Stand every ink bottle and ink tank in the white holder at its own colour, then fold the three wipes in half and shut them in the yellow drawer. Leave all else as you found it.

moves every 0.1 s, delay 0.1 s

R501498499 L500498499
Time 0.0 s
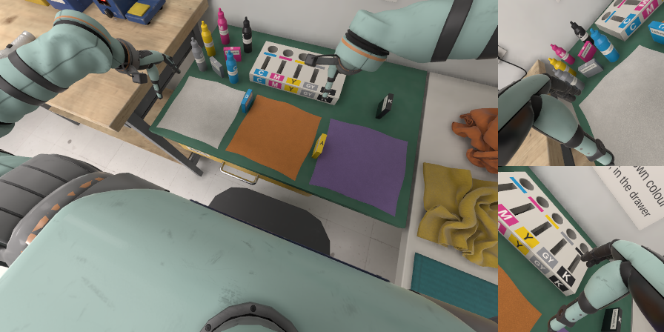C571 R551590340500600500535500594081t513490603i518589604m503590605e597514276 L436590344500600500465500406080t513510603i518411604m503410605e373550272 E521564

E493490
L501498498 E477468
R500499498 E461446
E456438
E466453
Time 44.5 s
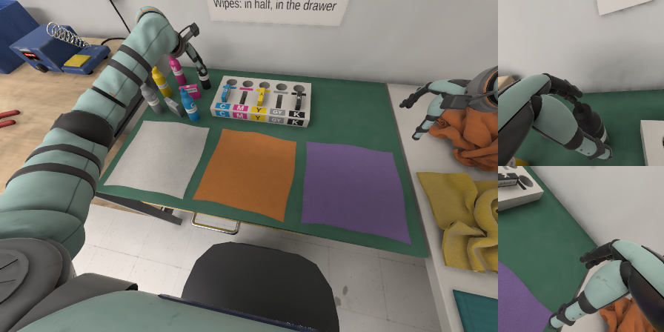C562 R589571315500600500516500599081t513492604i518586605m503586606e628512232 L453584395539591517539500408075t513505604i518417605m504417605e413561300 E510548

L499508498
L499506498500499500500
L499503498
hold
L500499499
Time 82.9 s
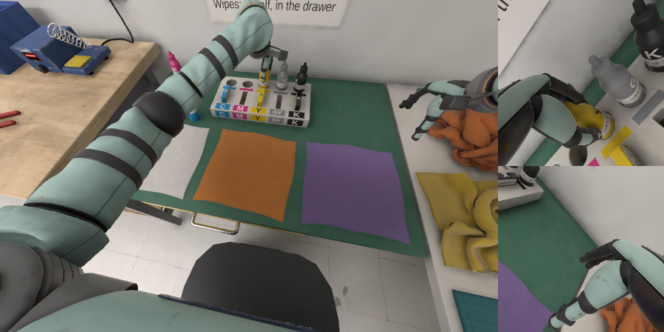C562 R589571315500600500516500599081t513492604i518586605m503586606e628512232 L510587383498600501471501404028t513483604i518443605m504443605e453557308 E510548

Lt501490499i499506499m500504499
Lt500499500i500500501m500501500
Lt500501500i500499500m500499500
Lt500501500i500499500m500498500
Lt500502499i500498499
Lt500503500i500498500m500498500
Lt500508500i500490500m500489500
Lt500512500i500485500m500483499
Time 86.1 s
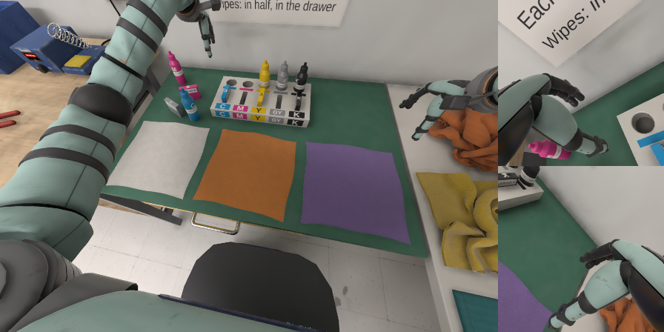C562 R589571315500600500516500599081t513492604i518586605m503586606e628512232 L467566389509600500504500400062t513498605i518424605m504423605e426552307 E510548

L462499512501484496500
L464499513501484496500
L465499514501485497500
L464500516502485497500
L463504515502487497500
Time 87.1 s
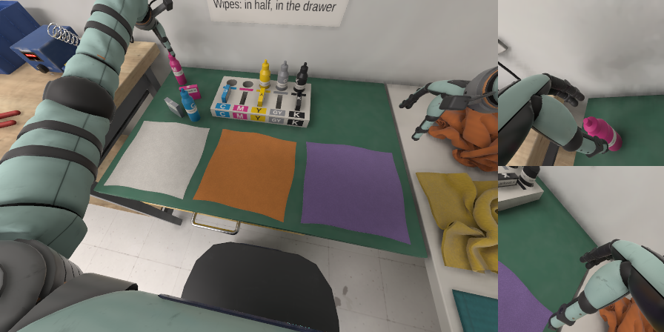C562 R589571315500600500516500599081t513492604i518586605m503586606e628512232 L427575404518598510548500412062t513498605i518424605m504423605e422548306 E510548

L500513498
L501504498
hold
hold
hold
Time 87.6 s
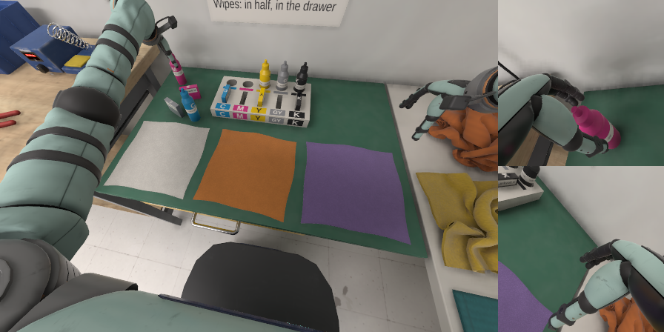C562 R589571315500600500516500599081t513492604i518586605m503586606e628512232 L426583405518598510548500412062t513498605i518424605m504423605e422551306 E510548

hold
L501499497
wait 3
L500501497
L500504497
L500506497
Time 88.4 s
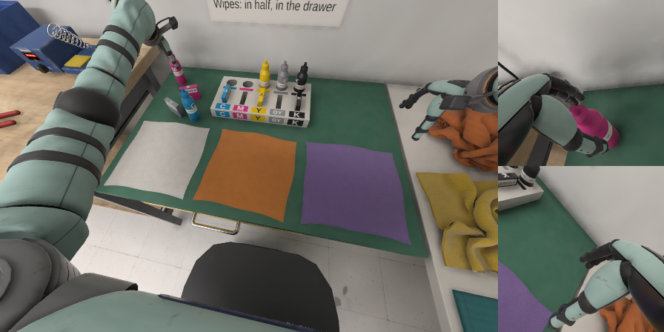C562 R589571315500600500516500599081t513492604i518586605m503586605e628512232 L426584404518598510548500412062t513498605i518424605m504423605e421552306 E510548

L500508497500500499500
L500507497
L500504497
hold
hold
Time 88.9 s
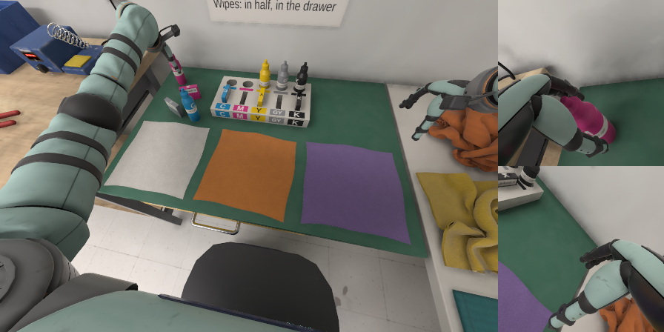C562 R589571315500600500516500599081t513492604i518586605m503586606e628512232 L426588404519598510548500412062t513498605i518424605m504423605e421555305 E510548

hold
Lt500495500i500506500m500505500
hold
Li500506500m500505500
Lt500496500i500506500m500505500
Lt500496500i500506500m500505500
Lt500496500i500505500m500505500
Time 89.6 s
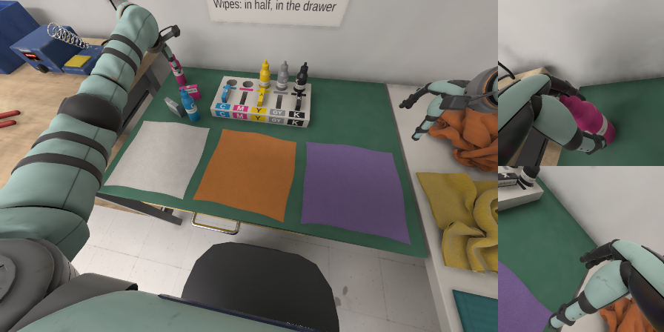C562 R589571315500600500516500599081t513492604i518586605m503586605e628512232 L426588404519598510548500412051t513493605i518431605m504429605e421555305 E510548

Lt500496500i500505500m500505500
Lt500496500i500505500m500505500
Lt500496500m500505500
Lt500496500i500504500m500505500
Lt500496500i500504500m500505500
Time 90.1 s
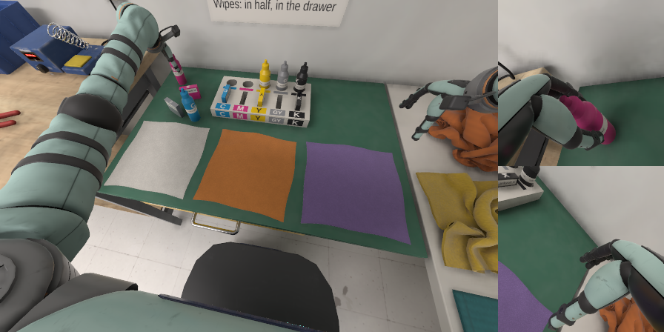C562 R589571315500600500516500599081t513492604i518586605m503586606e628512232 L426588404519598510548500412038t513488605i518438605m504436605e421555305 E510548

Lt500496500i500504500m500505500
Lt500499500i500499500m500505500
Lt499500500i500499500m500505500
Lt500493499i500504499m500501499
Lt501484497i500510498m500503498
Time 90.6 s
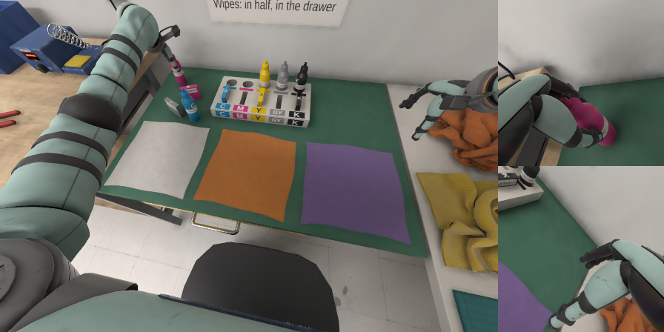C562 R589571315500600500516500599081t513492604i518586605m503586606e628512232 L426588404519598510548500412032t513486605i518440605m504442606e421555305 E510548

hold
Lt501486497
Lt501486497i499509498m500505499
hold
hold
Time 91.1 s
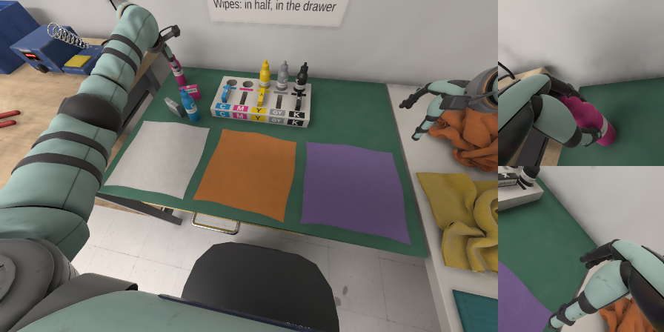C562 R589571315500600500516500599081t513492604i518586605m503586605e628512232 L426588404519598510548500412029t513483604i518442605m503441605e421555305 E510548

L500488498e501491502
L501477497
L510472494500502500500t501485497i500510498m500506498
L521473490500505500500t501484496i500511497
L530478488501508500500t501482496i500512497m500507498
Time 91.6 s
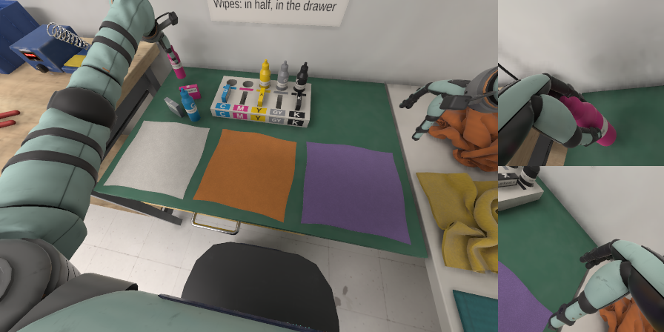C562 R589571315500600500516500599081t513492604i518586605m503586606e628512232 L430579403519598509546500411029t513483604i518442605m503442605e420551305 E510548

L535485487501509499500t501481496i499513497
L537490488500510499500
L539492489499510499500
L539493489499510500500t502481495
L539494488500510500500
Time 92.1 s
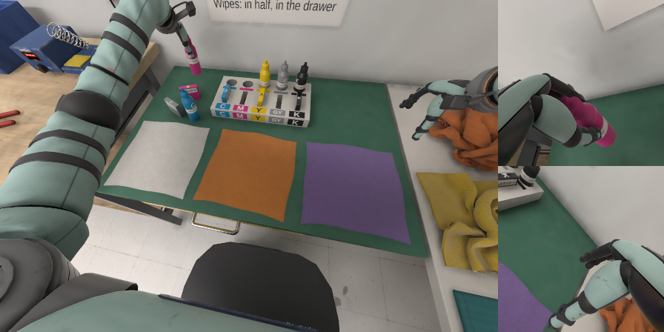C562 R589571315500600500516500599081t513492604i518586605m503586606e628512232 L450573397521598506530500404028t513483605i518442606m503442605e421553305 E510548

L539496488500509500500
L538497487500508500500
L538498486500508499500
L538498485500508499500
L537498485500508500500e514501502
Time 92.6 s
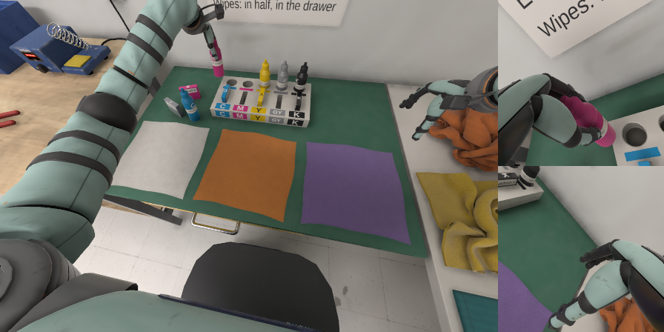C562 R589571315500600500516500599081t513492604i518586605m503586606e628512232 L472572391521598503513500401028t513483604i518442606m503442605e427556306 E510548

L537500485500506500500e516500503
L537504489500503499500
L535508494
L526510497
L515508499500501500500
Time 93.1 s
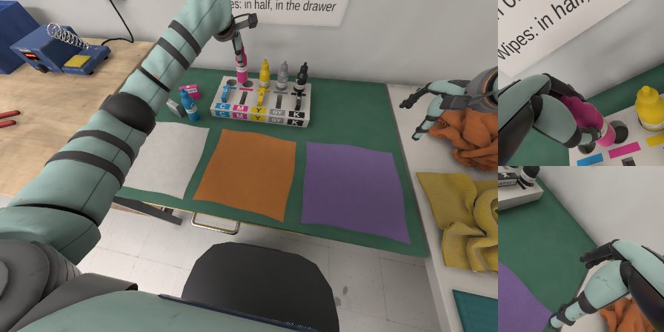C562 R589571315500600500516500599081t513492604i518586605m503586606e628512232 L492575386522598501506500400028t513483604i518442606m503442605e437557308 E510548

L506503499
L500500499
hold
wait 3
L498498499
hold
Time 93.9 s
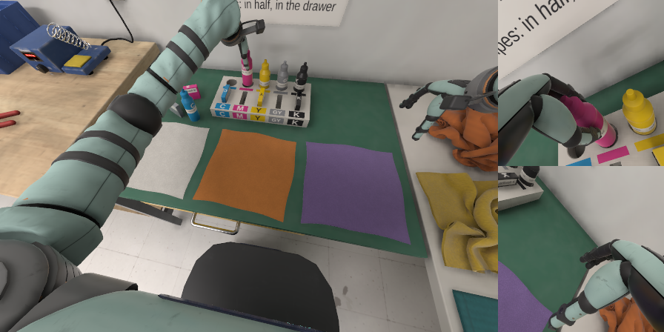C562 R589571315500600500516500599081t513492604i518586605m503586606e628512232 L495578386522598501505500400028t513483604i518442606m503442605e440558308 E510548

L498498499
hold
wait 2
L499499498501500499500
L499501498502500499500
L499502498
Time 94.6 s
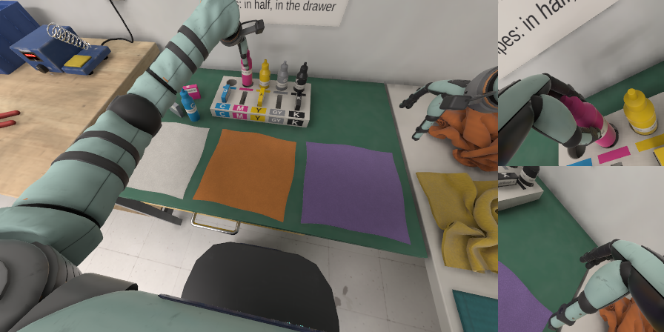C562 R589571315500600500516500599081t513492604i518586605m503586606e628512232 L494578386522598502505501400028t513483604i518442606m503442605e439558308 E510548

L499503498
L499504499
L499504499
L499503498
L499503498
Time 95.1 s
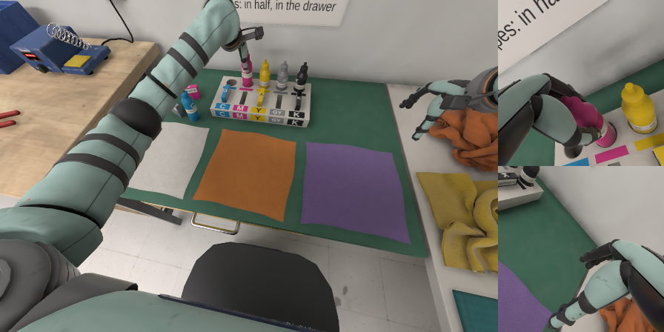C562 R589571315500600500516500599081t513492604i518586605m503586606e628512232 L494581386522597503505502400028t513483604i518442606m503442605e439560307 E510548

L499503499
L499503499
L499503498
L499503498
L499503499t501481496i499513496m501507498
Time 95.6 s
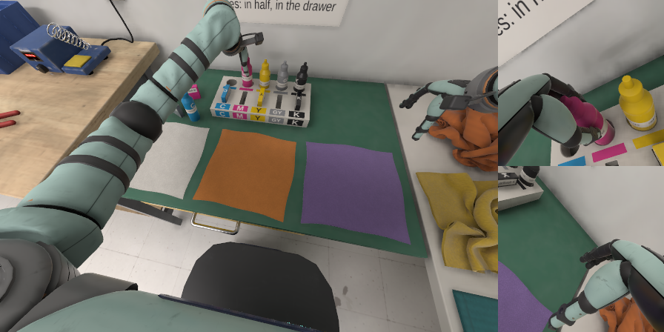C562 R589571315500600500516500599081t513492604i518586605m503586605e628512232 L494583386522597503505502400028t513483604i518442606m503442605e438561307 E510548

L499504499
L499504499
L499502499
L499500498
hold
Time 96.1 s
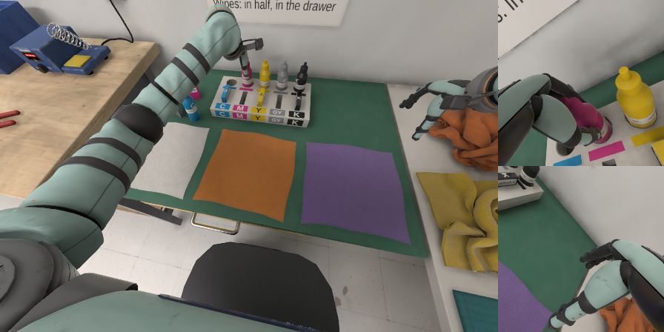C562 R589571315500600500516500599081t513492604i518586605m503586606e628512232 L494586386522597503505502400028t513483605i517443605m503442605e438563306 E510548

hold
hold
L499499499t500490498i500506498m500503499
Lt499500500i500501500m500501500
Lt500501500i500499500m500499500
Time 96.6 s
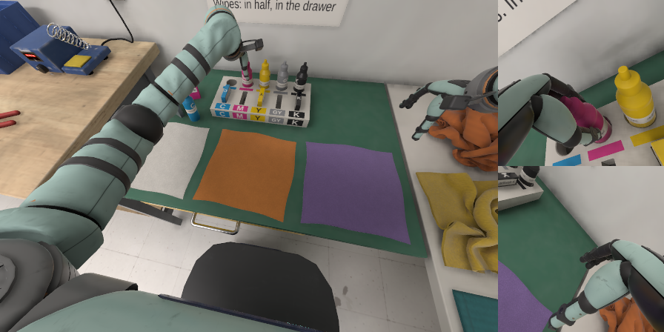C562 R589571315500600500516500599081t513492604i518586605m503586606e628512232 L494587386522597503505502400029t512484605i517442605m503442606e438563306 E510548

Lt500502500i500498500m500498500
Lt500502500i500498500m500497500
Lt500502500i500498500m500497500
Lt500507500i500491500m500491500
Lt500511500i500486500m500487500
Lt500511500i500486500m500486500
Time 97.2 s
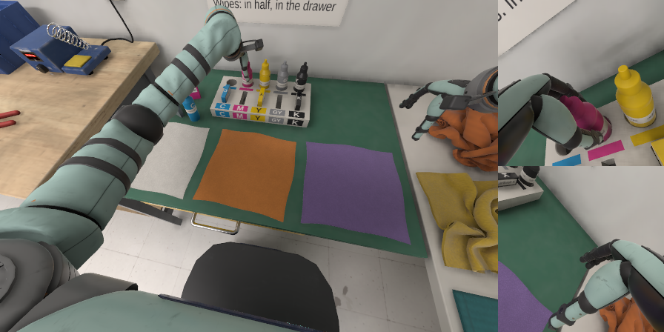C562 R589571315500600500516500599081t513492604i518586605m503586606e628512232 L494587386522597503505502400041t512489605i517436606m503435606e438563306 E510548

Lt500507500
hold
hold
hold
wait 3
L499492499
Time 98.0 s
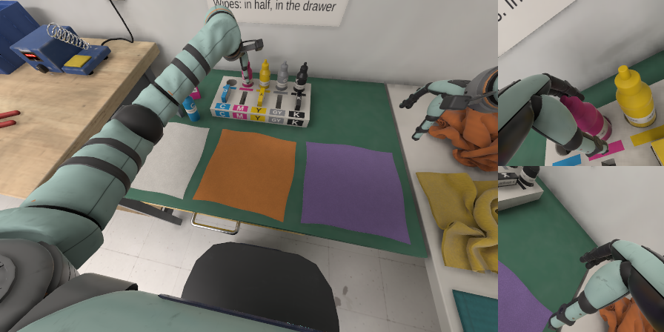C562 R589571315500600500516500599081t513492604i518586605m503586605e628512232 L494587386522597503505502400062t512498605i517424606m503424606e438563306 E510548

L499482499
L498471497
L494464495
L486464491
L477471485
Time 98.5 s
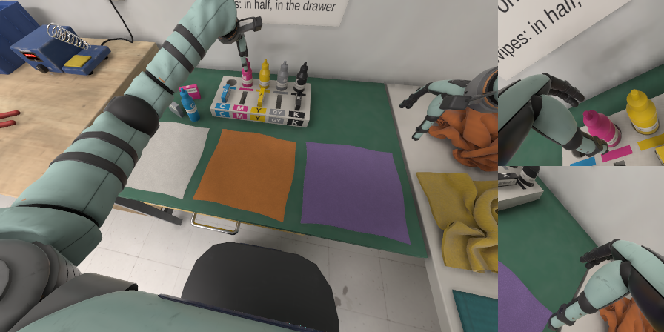C562 R589571315500600500516500599081t513492604i518586605m503586605e628512232 L493574385522597503505502400062t512498605i517424606m503424606e438558307 E510548

L470480481500501502500
L466488478499502505500e470498495
L465492477498503507500
L464495476498504507500
L465497475499504507500
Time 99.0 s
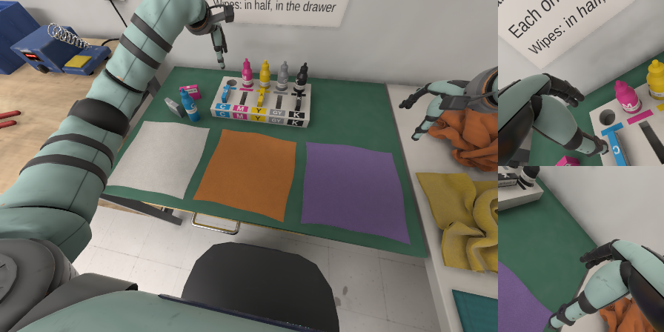C562 R589571315500600500516500599081t513492604i518586605m503586606e628512232 L476566374515599502502501400062t512498605i517424606m503424606e423557305 E510548

L466499474499503507500
L466500474499503506500
L466502473499504506500
L467506474499503505500
L469511477499502504500
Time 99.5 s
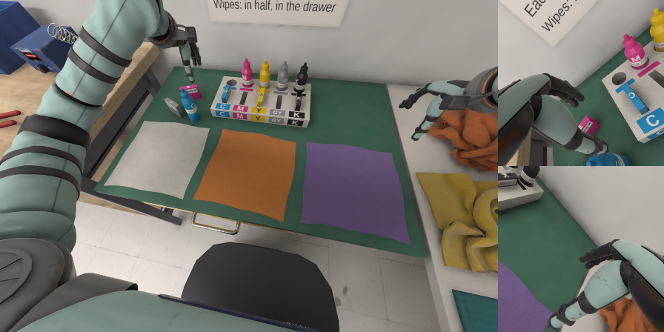C562 R589571316500600500516500599081t513492604i518586605m503586605e628512232 L457567360503600501495501400062t512498605i517424606m503424606e404557297 E510548

L475521482
L484532489
L492532496e496523488
L497524499
L499514499500500501500
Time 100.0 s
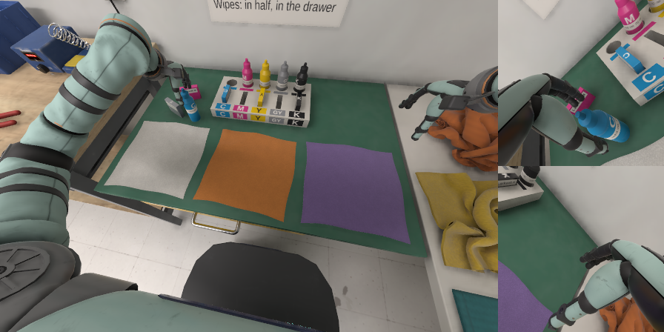C562 R590571316500600500516500599081t513492604i518586605m503586606e628512232 L448579354501600500493500400062t512498605i517424606m503424606e393564286 E510548

hold
hold
L500498499
hold
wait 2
L501498499
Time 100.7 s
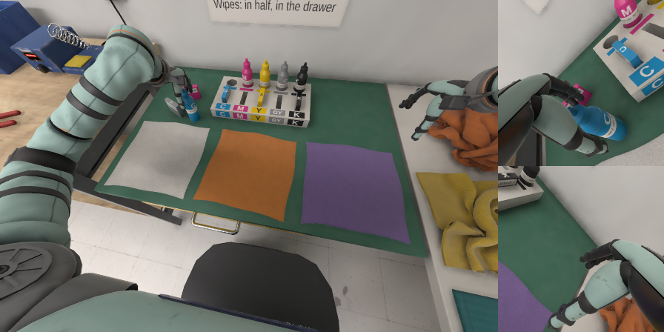C562 R590571316500600500516500599081t513492604i518586605m503586606e628512232 L448584354500600500493500400062t512498605i517424606m503424606e393567285 E510548

hold
L500499499
hold
hold
L500501499
L499504500
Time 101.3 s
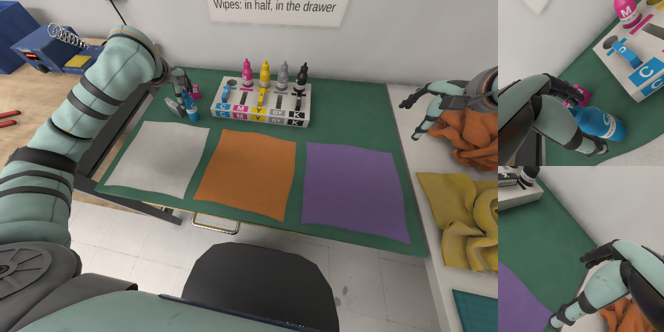C562 R590571316500600500516500599081t513492604i518586605m503586605e628512232 L448584354500600500493500400062t512498605i517424606m503424606e393567285 E510548

L499507500
L499508500
L499507500
L500504499500501500500
L500501499
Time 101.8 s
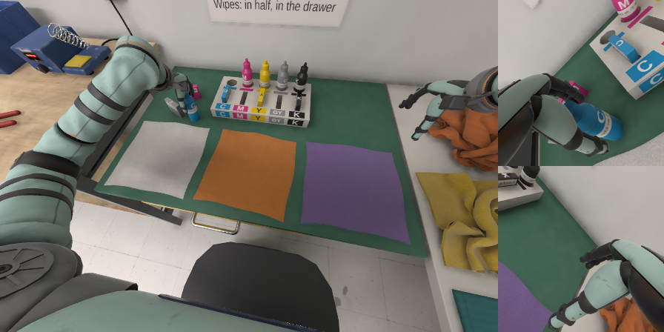C562 R590571316500600500516500599081t513492604i518586605m503586606e628512232 L448588354500600500493500400062t512498605i517424606m503424606e394569284 E510548

L500499499
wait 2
Li501501500m500503500
Lt500497500i501504500m500505500
hold
Li500504500m500505500
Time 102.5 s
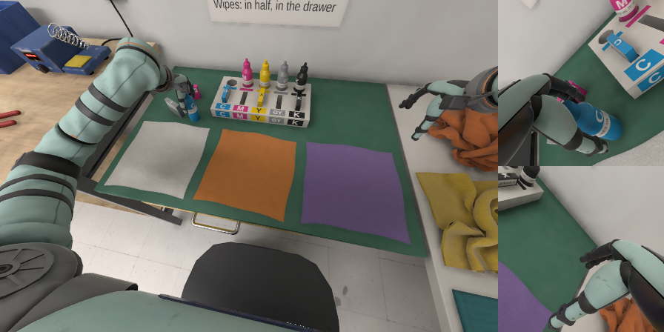C562 R590571316500600500516500599081t513492604i518586605m503586606e628512232 L448589354500600500493500400058t512497605i518426606m503427606e394569284 E510548

Lt500498500i500504500m500505500
Lt500497500i500504500m500505500
Li500504500m500506500
Lt500497500i500504500m500506500
Lt500497500i500505500m500506500
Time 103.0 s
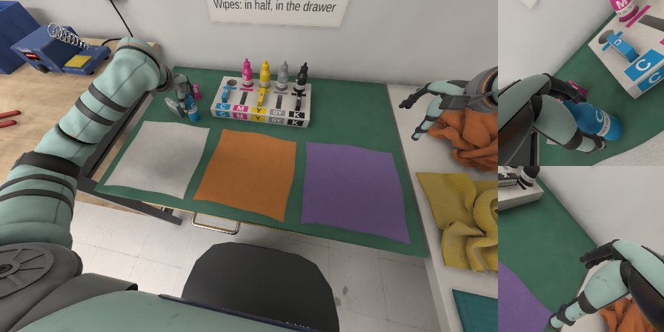C562 R590571316500600500516500599081t513492604i518586605m503586606e628512232 L448589354500600500493500400048t513494605i518432606m503434606e394569284 E510548

Li500505500m500506500
Lt500497500i500505500m500506500
Lt500497500i500506500m500506500
Lt500496500i500506500m500506500
Lt500496500i500506500m500506500
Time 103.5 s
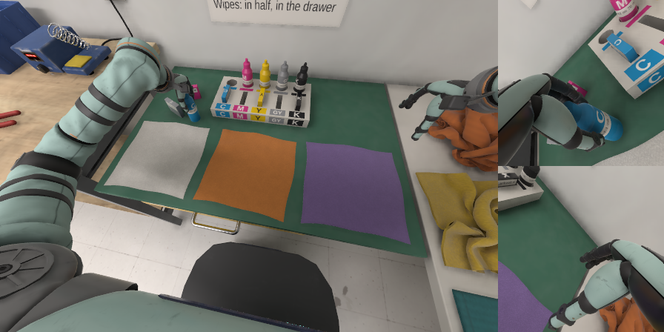C562 R590571316500600500516500599081t513492604i518586605m503586606e628512232 L448589354500600500493500400036t513490605i518439606m503443606e394569284 E510548

Lt500495500i500506500m500506500
Lt500499500i500506500m500501499
Lt500498500i500502500m500503499
Lt500490498i499505498m500504498
Lt501482497i499509497m501507498
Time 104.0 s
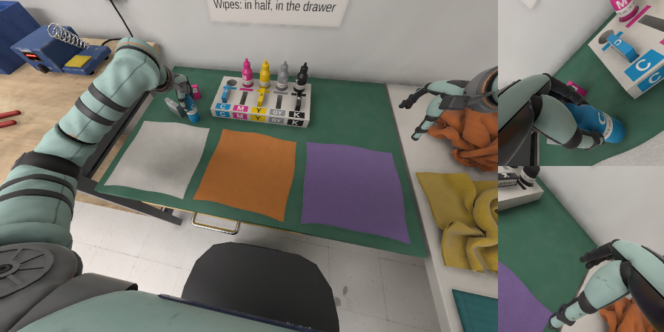C562 R590571316500600500516500599081t513492604i518586605m503586606e628512232 L448588354500600500493500400031t513489605i518445606m503446606e394569284 E510548

Lt501480496i499510496m501507497
Li500512496m501508497
hold
hold
L500487499i499511497
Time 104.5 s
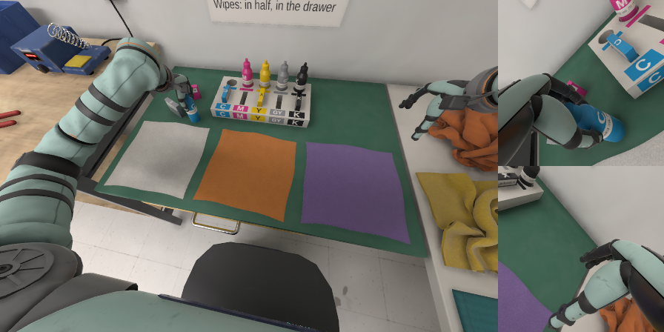C562 R590571316500600500516500599081t513492604i518586605m503586606e628512232 L448589354500600500493500400028t513487605i518446605m504447606e394569284 E510548

L500475500
L503467503
L508464508t501480496i499512496m500508497
L516471517501501500500t502478496i499513496m500509497
L522480525501502500500e531496525
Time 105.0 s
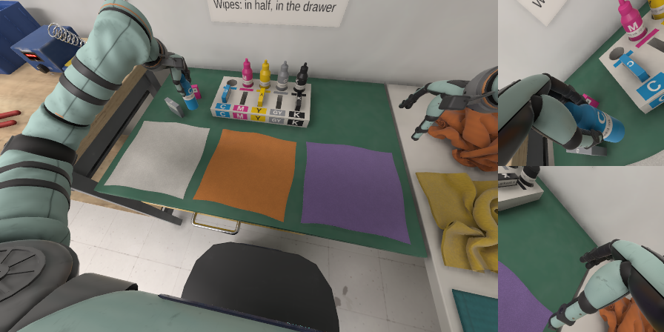C562 R590571316500600500516500599081t513492604i518586605m503586605e628512232 L451574358500600500492500400028t513487605i518446605m504447606e396562289 E510548

L525488530500502500500
L525494532500502500500
L523496533501502500500
L522498534502502500500
L520501535501503500500
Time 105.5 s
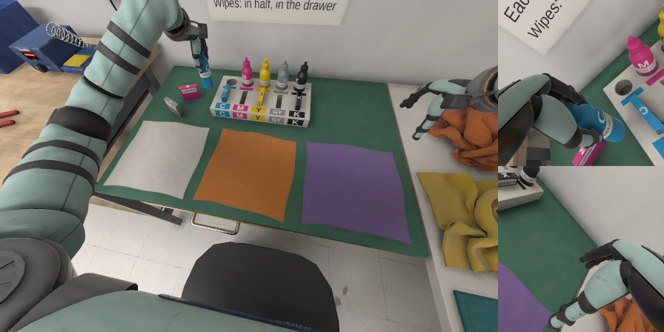C562 R589571315500600500516500599081t513492604i518586605m503586606e628512232 L463570375500600499489499401028t513487605i518446606m503447606e414558301 E510548

L519504534501503500500
L524510526502502500500
L528514515
L523513506
L516509500501501500500
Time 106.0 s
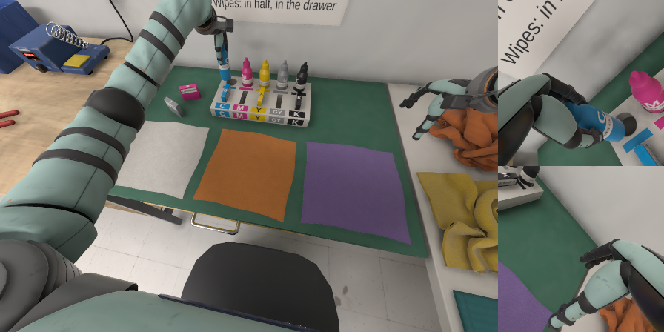C562 R589571315500600500516500599081t513492604i518586605m503586606e628512231 L477575390500600500485500401028t513487605i518446606m503447606e432554308 E510548

L507504497
L501501498
hold
Lt500479495
hold
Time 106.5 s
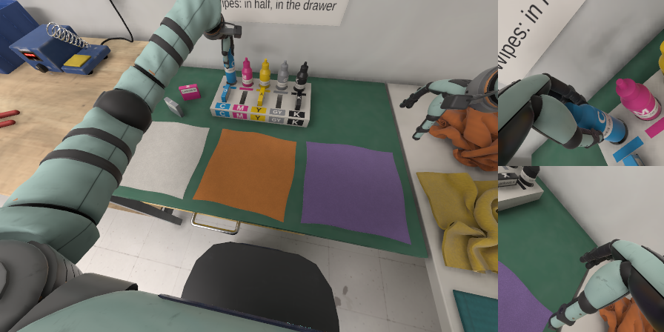C562 R589571315500600500516500599081t513492604i518586605m503586606e628512231 L480577390500600501484501401028t513487605i518446606m503447606e435555308 E510548

hold
L498497498
hold
L499498498
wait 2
L499499498
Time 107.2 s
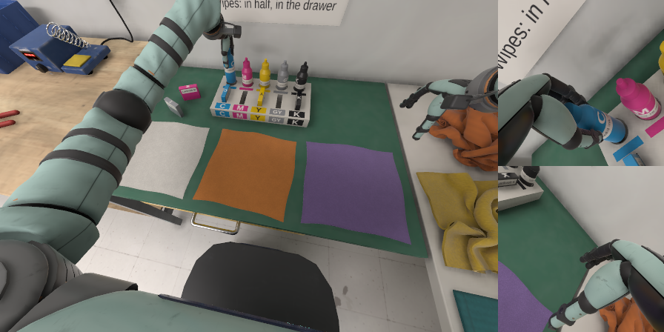C562 R589571315500600500516500599081t513492604i518586605m503586606e628512231 L480577390500600501484501401028t513487605i518446606m503447606e435555308 E510548

L499502498501500500500
L500503498
L500503498
L499503498
L499503498
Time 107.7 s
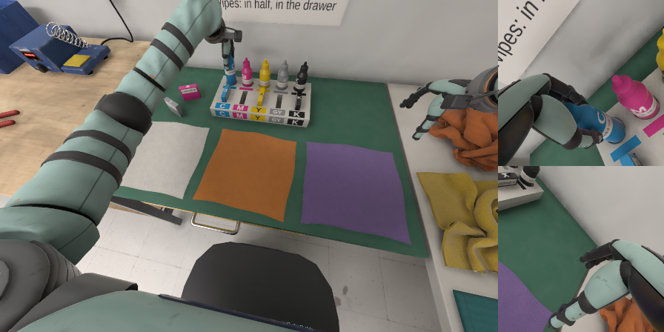C562 R589571315500600500516500599081t513492604i518586605m503586606e628512231 L480579390500600502484502401028t513487605i518446606m503447606e435557307 E510548

L499504498
L499504498
L499503499
L500503499
L500503498
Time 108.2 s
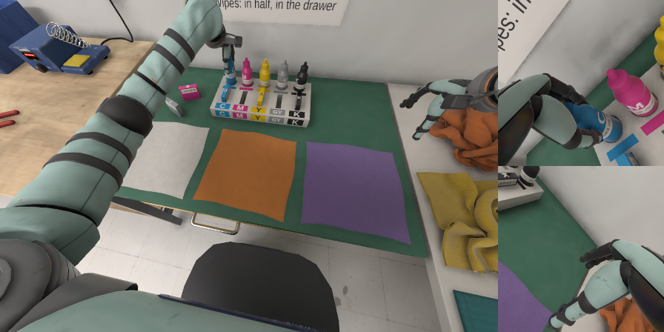C562 R589571315500600500516500599081t513492604i518586605m503586605e628512231 L480582390500600502484502401028t513487605i518446606m503447606e434558307 E510548

L499503498
L499503498
L499503498
L499503498
L500504498
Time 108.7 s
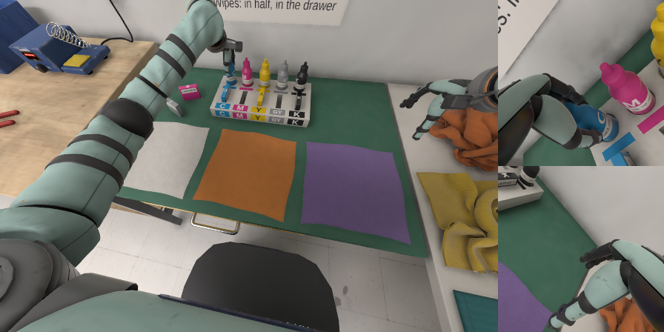C562 R589571315500600500516500599081t513492604i518586605m503586606e628512231 L480585389500600502484502401028t513487605i518446606m503447606e434560307 E510548

hold
L499500498
hold
Lt502479496
hold
Lt501489498i499507498m500505498
Lt499500500i500501500m500501500
Lt500501500i500499500m500499500
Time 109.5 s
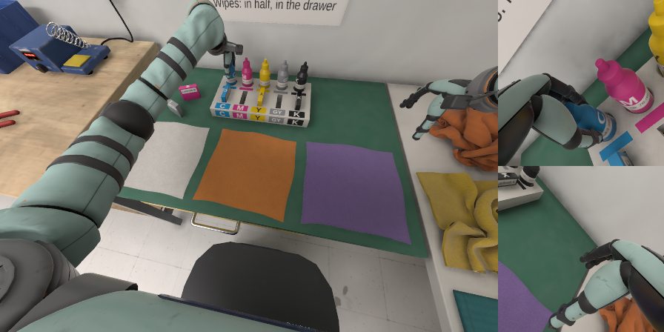C562 R589571315500600500516500599081t513492604i518586605m503586605e628512231 L480586389500600502484502401028t512487604i518445606m503447606e434561306 E510548

Lt500502500i500498500m500498500
Lt500502500i500498500m500498500
Lt500502500i500498500m500498500
Lt500506500i500489499m500488499
L499498499t501510500i500483499m501482498
Lm500483499
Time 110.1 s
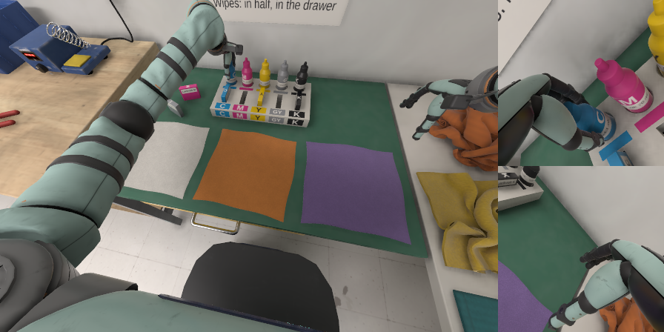C562 R589571315500600500516500599081t513492604i518586605m503586606e628512232 L480587389500600502484501401037t512491605i518440606m503442606e434561306 E510548

Lt500504500i500492500m500491500
Lt500499500m500497500
Lt500497500
Lt500497500
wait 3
L499493499
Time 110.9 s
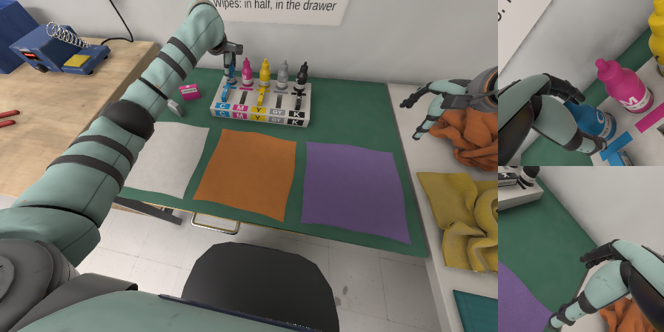C562 R589571315500600500516500599081t513492604i518586605m503586606e628512232 L480586390500600501484501401057t513496605i518426605m503426605e434561306 E510548

L499482499
L498472498
L494464496
L485466495500498501500
L473477492500496501500
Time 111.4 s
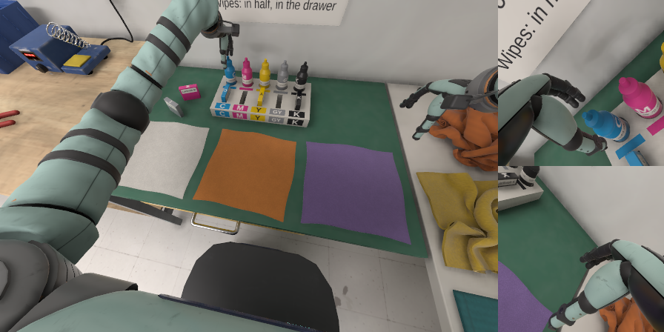C562 R589571315500600500516500599081t513492604i518586605m503586606e628512232 L478574389500600502485502401057t513495605i518426605m503426605e434556308 E510548

L467489491499492501500
L466497491499488502500
L466503491499486503500
L465505491499485503500
L463508490499487503500
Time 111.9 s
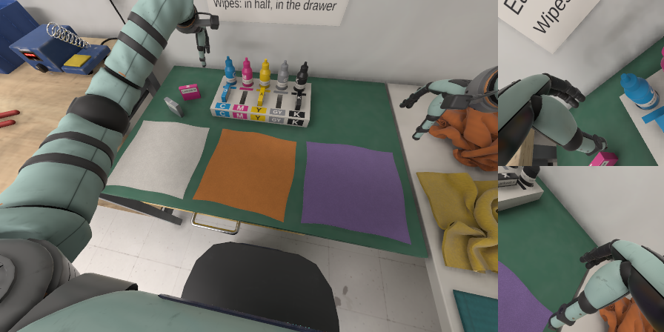C562 R589571315500600500516500599081t513492604i518586605m503586606e628512232 L460571384496600500505500400057t513495605i518426605m503426605e423556305 E510548

L463513489499490503500
L467520490499494503500
L474528493500496502500
L483528495500498501500
L491521497
